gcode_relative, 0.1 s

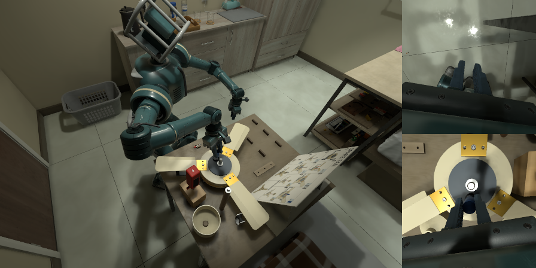R 372 -318 908, 23 -15 -96, -57 -82 -1, 22. L 461 171 677, 0 1 -100, 34 -94 -1, 18. Base. Camera 341 -801 1607, -7 64 -77, 99 15 4

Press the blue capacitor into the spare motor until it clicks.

T1 G91 G1 X0.0 Y-0.6 Z-1.6 A0.0 B0.0 C0.0 S0.0
